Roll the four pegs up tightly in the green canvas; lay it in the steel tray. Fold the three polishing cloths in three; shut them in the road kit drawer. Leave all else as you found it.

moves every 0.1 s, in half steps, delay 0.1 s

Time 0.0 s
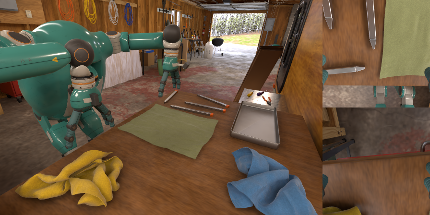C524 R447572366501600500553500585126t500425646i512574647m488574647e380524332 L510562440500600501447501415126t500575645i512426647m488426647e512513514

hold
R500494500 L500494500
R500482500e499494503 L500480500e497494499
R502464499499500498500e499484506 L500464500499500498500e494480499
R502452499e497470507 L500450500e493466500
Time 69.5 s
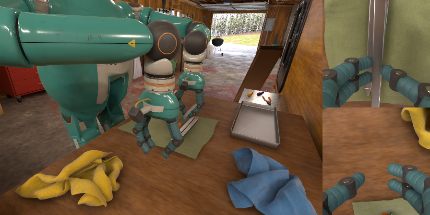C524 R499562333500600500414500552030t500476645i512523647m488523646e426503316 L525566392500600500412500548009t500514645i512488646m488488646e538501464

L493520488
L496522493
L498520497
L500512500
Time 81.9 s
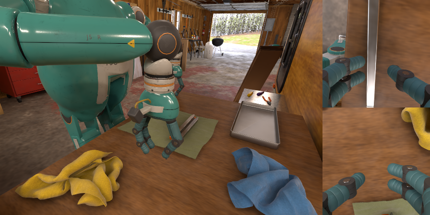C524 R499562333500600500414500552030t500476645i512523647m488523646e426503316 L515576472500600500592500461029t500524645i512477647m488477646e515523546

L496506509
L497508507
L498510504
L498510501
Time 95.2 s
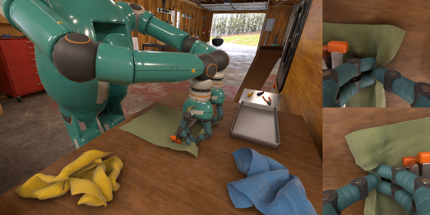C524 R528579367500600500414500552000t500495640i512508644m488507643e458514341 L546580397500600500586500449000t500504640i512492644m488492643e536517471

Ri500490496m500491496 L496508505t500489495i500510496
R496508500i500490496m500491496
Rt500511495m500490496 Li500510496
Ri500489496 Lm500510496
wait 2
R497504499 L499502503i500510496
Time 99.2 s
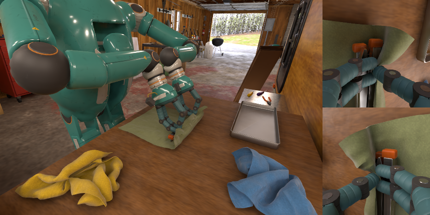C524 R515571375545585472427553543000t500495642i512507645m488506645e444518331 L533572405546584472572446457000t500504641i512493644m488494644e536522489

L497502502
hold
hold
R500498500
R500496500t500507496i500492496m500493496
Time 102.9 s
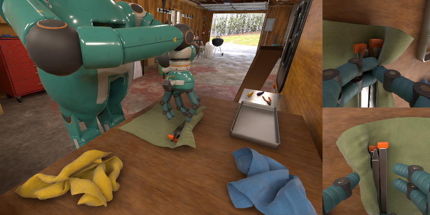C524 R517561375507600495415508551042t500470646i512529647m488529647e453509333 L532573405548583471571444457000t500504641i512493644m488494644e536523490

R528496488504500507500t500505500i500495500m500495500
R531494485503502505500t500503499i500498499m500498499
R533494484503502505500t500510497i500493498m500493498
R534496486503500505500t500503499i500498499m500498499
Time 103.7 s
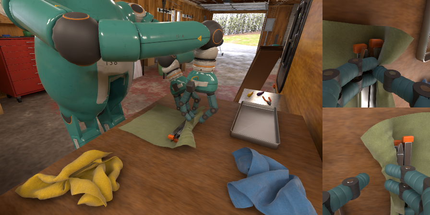C524 R529559370499600500415500552019t500482644i512519645m488518646e461505340 L532573405548583471571444457000t500504641i512493644m488494644e536523490

R530512488
R529516489t500496501i500501501
R524518492
R517522497t500499500
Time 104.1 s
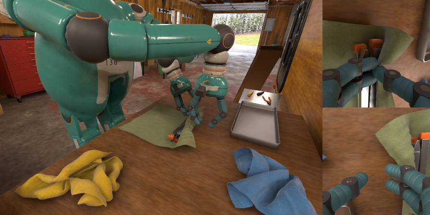C524 R536562367499600500415500552023t500480645i512520646m488520646e465505345 L532573405548583471571444457000t500504641i512493644m488494644e536523490

R512524500
R507530500
R506534501t500496500i500504500m500505500
R502530503t500494500i500506500m500506500
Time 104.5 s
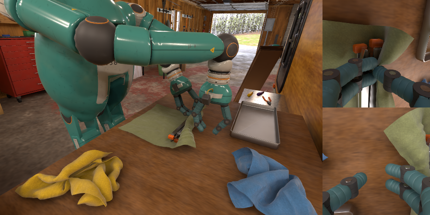C524 R539566367500600500415500552024t500479645i512520647m488520646e466506348 L532573405548583471571444457000t500504641i512493644m488494644e536523490

R499522503
R495514503502500503500
R490510506504500507500
R485506509505500508500
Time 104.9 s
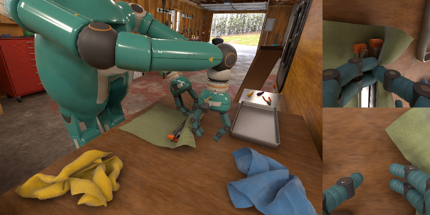C524 R539572367499600500415499552035t500473645i512526647m488525646e467509350 L532573405548583471571444457000t500504641i512493644m488494644e536523490

R483504511505500508500t500496500i500504500m500504500
R485502509506500510500t500494500i500506500m500506500
R487500510506500510500
R489496509507500512500
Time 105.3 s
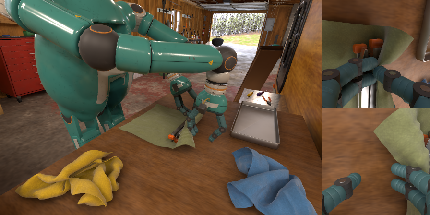C524 R535573369492600505415491552042t500470646i512529647m488529647e467510350 L532573405548583471571444457000t500504641i512493644m488494644e536523490

R488494507507500512500t500497500i500503500m500504500
R488496507506500510500m500503500
R488498507505500508500i500502500
R486500508504500507500
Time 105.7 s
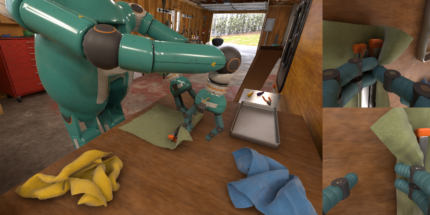C524 R533573371485598509416482551049t500466645i512532647m488533647e468510353 L532573405548583471571444457000t500504641i512493644m488494644e536523490

R485500507503500505500
R485500507
R485500509501500502500
R483500511
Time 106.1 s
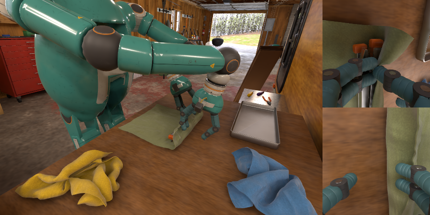C524 R529572373480597512417477551051t500465645i512533647m488534647e467510352 L532573405547583471571444457000t500504641i512493644m488494644e536523490

R481500512501500502500
R481502512
R482504513
R483504511
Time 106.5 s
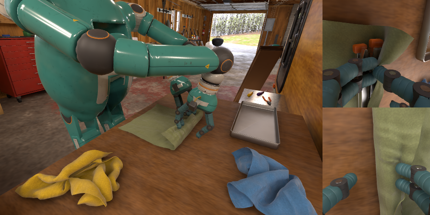C524 R525573376479597513417476551051t500465645i512534647m488534646e465512349 L532573405547583471571444457000t500504641i512493644m488494644e536523490

R488502507
R495500503
hold
hold
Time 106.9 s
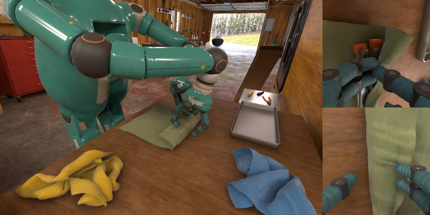C524 R523573377479597513417476551051t500465645i512534647m488534646e463514348 L532573405548583471571444457000t500504641i512493644m488494644e536523490

hold
hold
hold
hold
R498502501503500505500t500502500i500498500m500498500
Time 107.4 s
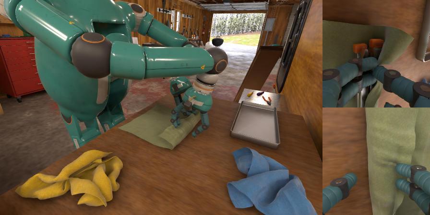C524 R523573377479597513417476551051t500465645i512534647m488534646e463514348 L532573405548583471571444457000t500504641i512493644m488494644e536523490

R498504501506500510500t500505500i500495500m500495500
R498504501509500515500i500495500
R497504502511500517500t500502500i500498500m500498500
R497506502509500515500t500509498i500493499m500493499
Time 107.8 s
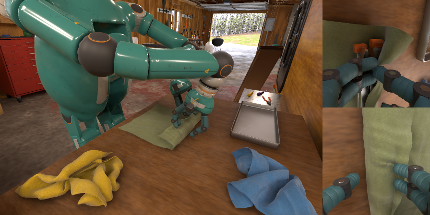C524 R522574378471594518420466549043t500469646i512530647m488530647e465513351 L532573405548583471571444457000t500504641i512493644m488494644e536523490

R497506502508500514500t500503500i500498500m500498500
R497504502507500512500t500509498i500493498m500493499
R497504502505500508500t500502500i500498500m500498500
R497502502504500507500t500498501i500500501m500500501
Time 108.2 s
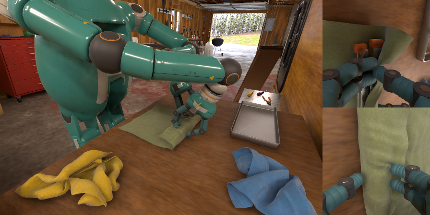C524 R521575378462589524424455546031t500476644i512525646m488525646e469513357 L532573405548583471571444457000t500504641i512493644m488494644e536523490

R496502500503500505500i500502501m500502501
R497502502498500501500
R495504503494500494500
R495502503494500490500
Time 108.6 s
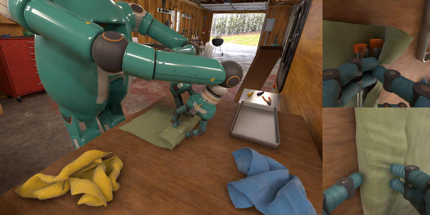C524 R520575379460588524425453546035t500473646i512526647m488526647e470513358 L532573405547583471571444457000t500504641i512493644m488494644e536523490

R494502501493500488500
R495502503492500486500e477504463
R495504503491500485500
R495504503489500483500
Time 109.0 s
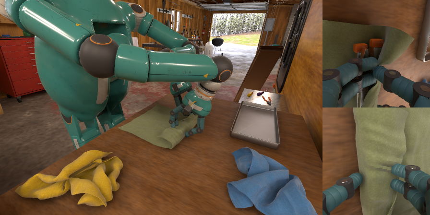C524 R520575379469593519420464549036t500473646i512526647m488526647e466515351 L532573405547583471571444457000t500504641i512493644m488494644e536523490

R497504502488500481500
R497504502488500481500
R497504502491500482500
R498502501493500485500
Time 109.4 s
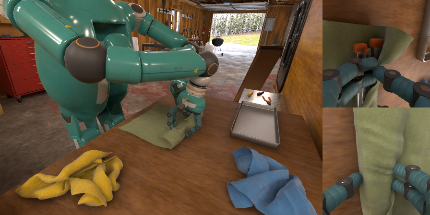C524 R519576380481597511417478551037t500473646i512526647m488526647e461516345 L532573405548583471571444457000t500504641i512493644m488494644e536523490

R498502501494500490500
hold
hold
hold
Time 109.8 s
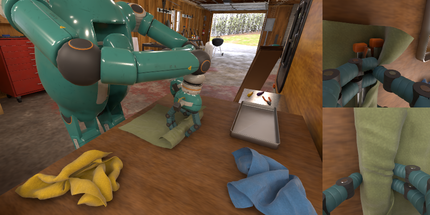C524 R519577380489599507415487552037t500473646i512526647m488526647e458517342 L532573405548583471571444457000t500504641i512493644m488494644e536523490

Rt500505500i500495500m500494500
hold
Rt500506500i500495500m500494500
Rt500506500i500494500m500495500
Rt500505499i500496499m500495499
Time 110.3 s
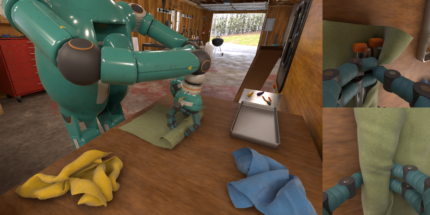C524 R519577380488599507415487552031t500475646i512523647m488523647e458516342 L532573405548583471571444457000t500504641i512493644m488494644e536523490

Rt500510496i500492497m500491497
Rt500514495i500489496m500488496
Ri500489497
hold
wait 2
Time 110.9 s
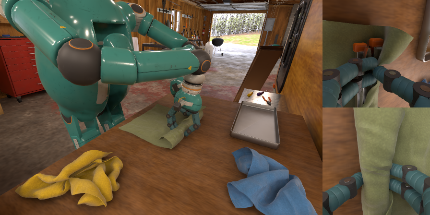C524 R519577380488599507415486552029t500477646i512523647m488522647e458516343 L532573405548583471571444457000t500504641i512493644m488494644e536523490

hold
L500498500t500490495i500509496m500509496
L500496500t500499499i500502499m500502499
L500492500t500514504i500489502m500488502
L500492500t500518504i500485502m500485502
L500494500t500518504i500485502m500485502
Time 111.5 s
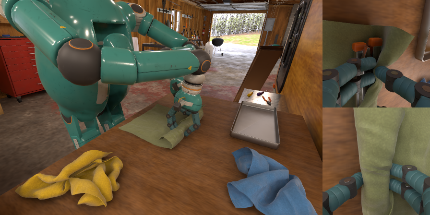C524 R519577380488599507415486552029t500477646i512523647m488522647e458516343 L532572405547583471571444457000t500507642i512492645m488492645e536523490

Lt500509501i500492501m500492501
Lt500503500i500497500
hold
hold
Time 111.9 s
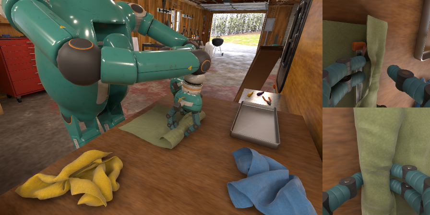C524 R519577380488599507415486552029t500477646i512523647m488522647e458516343 L532571405547583471571444457028t500523645i512478647m488478647e537523490

L500494500502500503500
L498486501504500507500
L498482501508500509500
L500480500510500513500m500501500
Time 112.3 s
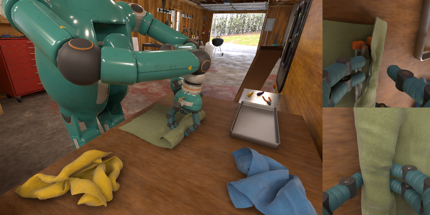C524 R519577380488599507415486552029t500477646i512523647m488522647e458516342 L532570406546584472572446457028t500523645i512478647m488478647e537521489

L503482498512500519500t500496499i500503499m500503499
L507484496514500522500t500499500i500501500m500501500
L508486495515500524500t500497499i500502499m500502499
L510486494515500524500t500501500i500500501m500500501
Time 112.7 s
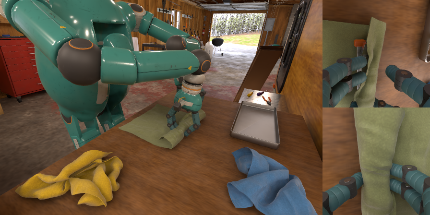C524 R519577380488599507415486552029t500477646i512523647m488522647e458516342 L532566405532593481579463452025t500521645i512479646m488479646e539518487

L510490494513500520500
L508492495511502517500t500501501
L505496497
hold
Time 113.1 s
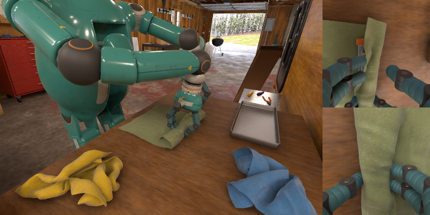C524 R519577380488599507415486552029t500477646i512523647m488522647e458516343 L534563404518598489583479449026t500522645i512479647m488479647e540514483

hold
L507500496502498503500t500503500i500496500m500497500
L512502493505498508500t500510500i500490500m500490500
L517504489507500512500
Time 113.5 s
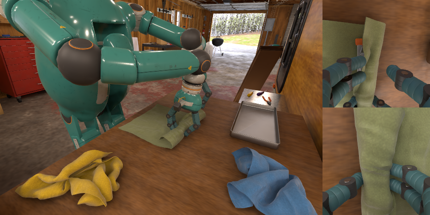C524 R519577380488599507415486552029t500477646i512523647m488522647e458516343 L535564404516598491584481449029t500524646i512477647m488478647e540514482

L520506487509500515500
L520508487509500518500
L519510488511500517500t500502500i500498500m500498500
L515510491509500515500
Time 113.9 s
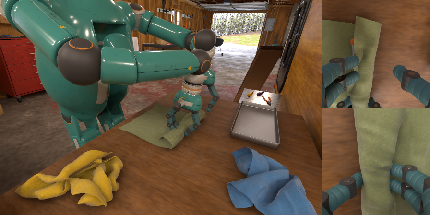C524 R519577380488599507415486552029t500477646i512523647m488522647e458516343 L538565402506600497585493448045t500532646i512470647m488470647e539513478

L510512494509500515500
L508518495511500517500
L507520496511500517500
L507522496509500515500
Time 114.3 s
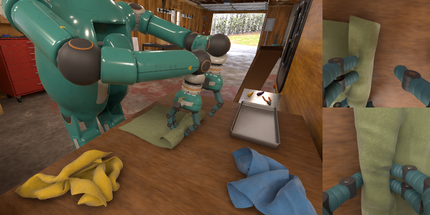C524 R519577380488599507415486552029t500477646i512523647m488522647e458516343 L541568400492600506585510449047t500533646i512469647m488469647e538513472

L505522497509500515500t500499499i500501499m500502499
L503520498509500515500t500498500
L500516500508500514500i500501500m500501500
L495510503507500512500
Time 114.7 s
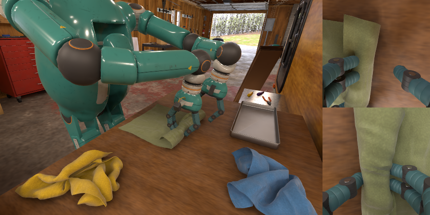C524 R519577380488599507415486552029t500477646i512523647m488522647e458516343 L541573400480597513583524450045t500532645i512470646m488470646e535513465

L490508506506502510500t500497500i500503500m500502500
L488506507506500510500t500495499i500504499m500504499
L486508508508500514500t500498500i500502500m500502500
L486510508509500515500t500494499i500504499m500505499
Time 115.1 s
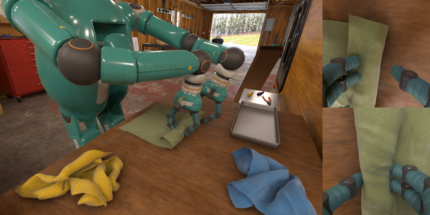C524 R519577380488599507415486552029t500477646i512523647m488522647e458516343 L539574401473595517581532451040t500529645i512472646m488472646e534514462

L486510508509500515500t500501500i500499500m500499500
L488508507508500514500t500501500i500501500m500501500
L489506505506500510500m500499501e494494487
L492504505503500501500e505490504
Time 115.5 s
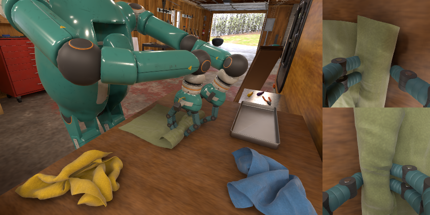C524 R519577380488599507415486552029t500477646i512523647m488522647e458516343 L536576403461589524576545454037t500527645i512473646m488473646e532515459

L493502504497500492500i500499500e512494523
L494502506493500488500t500496499i500502500m500503499e515500531
L495502503491500489500t500492498i500505499m500506498
L497502502490500487500t500491498i500507499m500507498
